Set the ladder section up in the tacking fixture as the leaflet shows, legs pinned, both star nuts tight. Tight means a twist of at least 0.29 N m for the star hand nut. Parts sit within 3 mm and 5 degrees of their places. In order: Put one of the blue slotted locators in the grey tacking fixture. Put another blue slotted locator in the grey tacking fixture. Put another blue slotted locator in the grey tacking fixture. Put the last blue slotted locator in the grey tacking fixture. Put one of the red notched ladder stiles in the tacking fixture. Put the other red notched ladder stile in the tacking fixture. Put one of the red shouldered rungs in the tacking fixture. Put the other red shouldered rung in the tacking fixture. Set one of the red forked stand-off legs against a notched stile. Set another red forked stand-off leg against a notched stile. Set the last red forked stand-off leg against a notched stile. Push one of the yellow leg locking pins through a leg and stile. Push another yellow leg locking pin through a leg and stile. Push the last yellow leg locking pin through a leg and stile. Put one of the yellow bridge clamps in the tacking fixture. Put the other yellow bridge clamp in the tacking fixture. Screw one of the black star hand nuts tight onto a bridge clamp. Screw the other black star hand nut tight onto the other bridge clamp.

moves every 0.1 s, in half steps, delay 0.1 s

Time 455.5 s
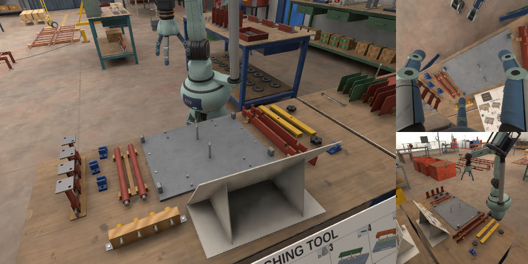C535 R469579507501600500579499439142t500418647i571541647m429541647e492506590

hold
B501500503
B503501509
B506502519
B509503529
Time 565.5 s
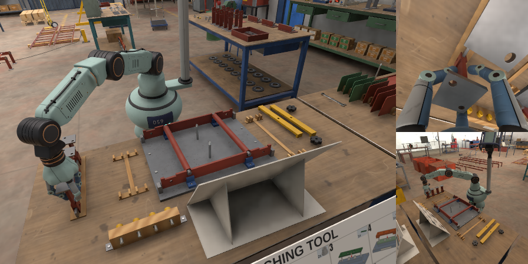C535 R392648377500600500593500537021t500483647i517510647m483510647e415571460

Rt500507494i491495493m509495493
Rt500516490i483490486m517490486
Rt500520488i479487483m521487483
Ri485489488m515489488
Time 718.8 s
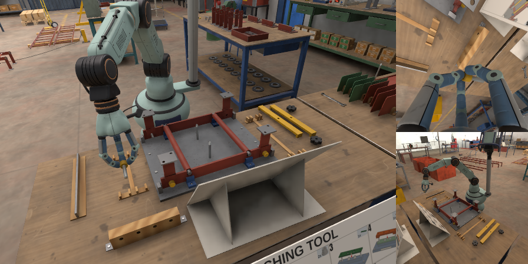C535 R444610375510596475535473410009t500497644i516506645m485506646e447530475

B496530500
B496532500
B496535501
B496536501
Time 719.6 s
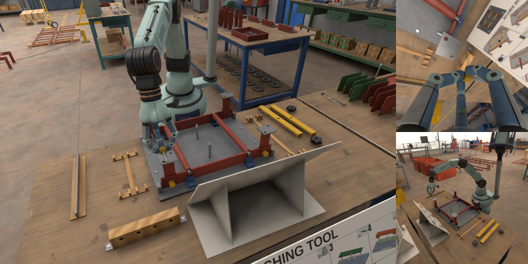C535 R472610390510596475535473410009t500497644i516506645m485506646e477530491

B496539500
B495539500
B495539500
B495539501
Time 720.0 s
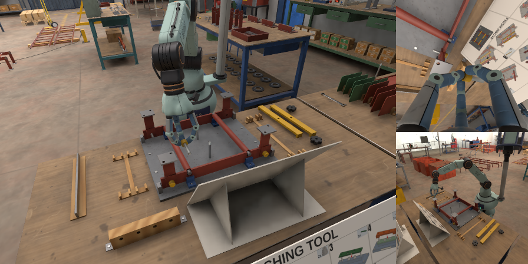C535 R486610397510596475535474410009t500497644i516506645m485506646e489530497

B496538501
B496537500
B496536500
B495535500
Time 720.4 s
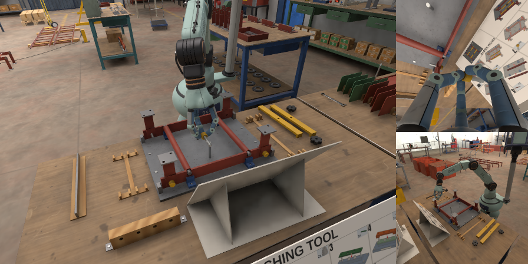C535 R502610405510596475535474410009t500497644i516506645m485506646e504530505

B496534501
B496533501
B496531500
B497529500
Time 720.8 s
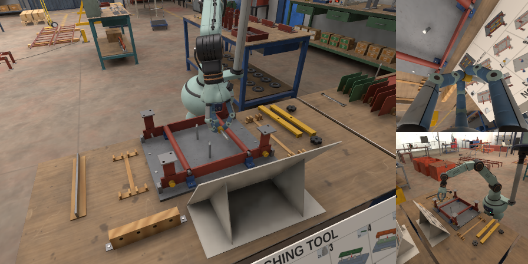C535 R516610412510596475535473410009t500497644i516506645m485506646e518530512

B497527500
B497525500
Rm519495490 B497522500
B498520501
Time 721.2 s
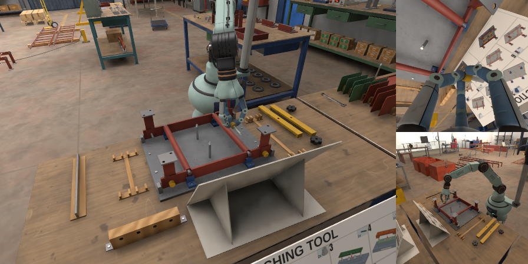C535 R526610418510596475535474410009t500497644i516506645m485506646e528530518

B498518501
B498515500
B498512500
B499510500
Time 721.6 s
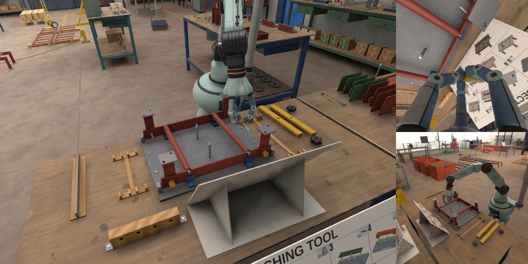C535 R534610422510596475536474410009t500497644i516506645m485506646e535530522

B499507500
B500504500
hold
Rt500504498
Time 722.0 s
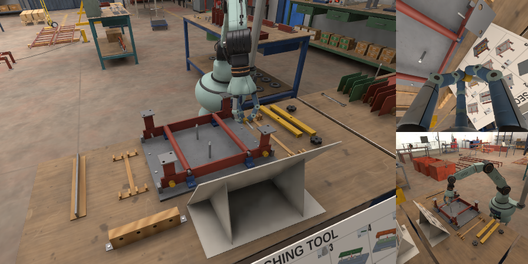C535 R537610424510596475536473410009t500497644i516506645m485506646e538530524

hold
hold
R496500526499500498500
R493500552501500496500
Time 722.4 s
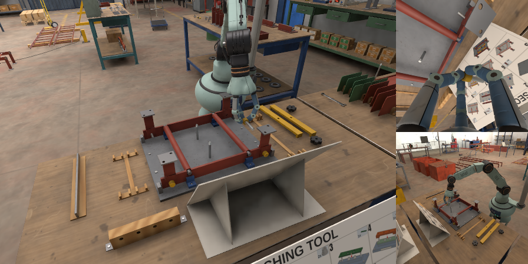C535 R536610424510596475536473410009t500497644i516506645m485506646e538529525

R488496580502500493500
R486498597504500493500
R486500603504500491500
R486500603505500488500
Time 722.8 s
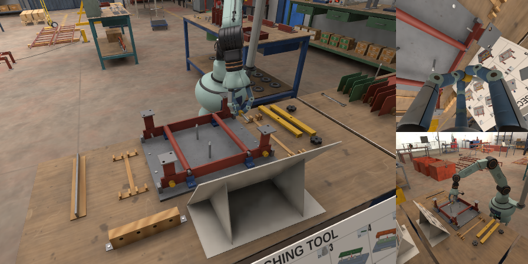C535 R534610442515596476534473410009t500497644i516506645m485506646e538518540

R485500605507500488500
R485500605507500488500
R485500605507500486500
R485498607507500486500
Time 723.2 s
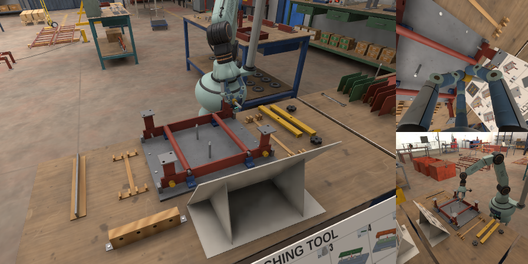C535 R531610463522595479531473409009t500497644i516506645m485506646e538512551

R483498608509500485500
R485500605509498485500
R484500604509498485500m519496490
R484500604509500485500
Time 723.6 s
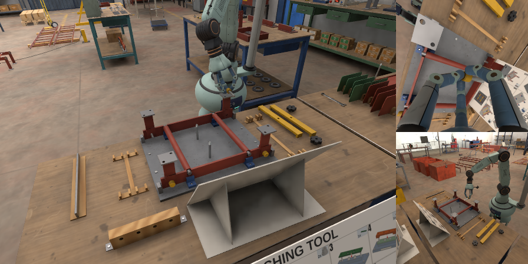C535 R528610487533593483528473408009t500497644i516506645m485506646e540508565

R484502604509500485500
R486504597509498485500
R489506575508498490500
R492508556506500492500
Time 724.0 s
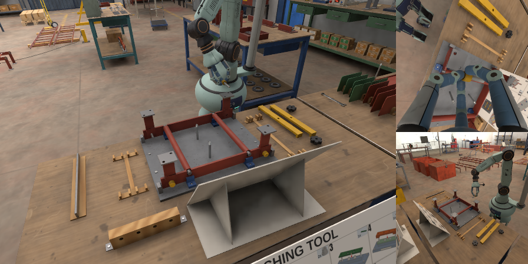C535 R525611509543589487525474407009t500497644i516506645m485506646e543506574

R492508548504500493500
R492512550505500495500
R490524556507498494500
R490536563506498492500
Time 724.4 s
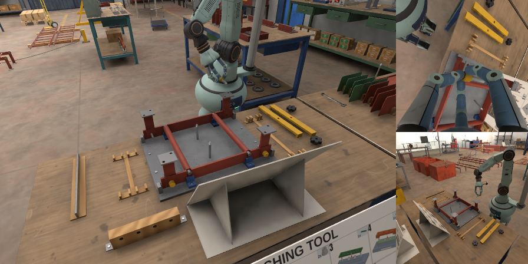C535 R524613523548587490524475406009t500497644i516506645m485506646e544506576

R492546550504500493500
R495552535504500493500
R497550519m519495490
R497546505503500497500
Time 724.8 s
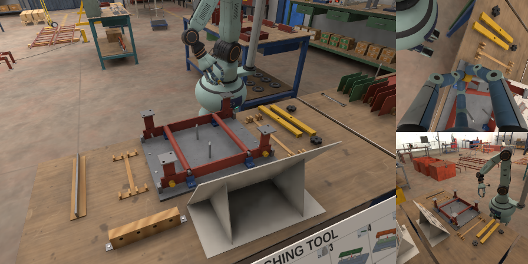C535 R523623532553584492523477405009t500497644i516506645m485506646e539507571

R500558500503498495500
R499572498503498495500i482496491
R501568496t500503498
R502556493502502499500
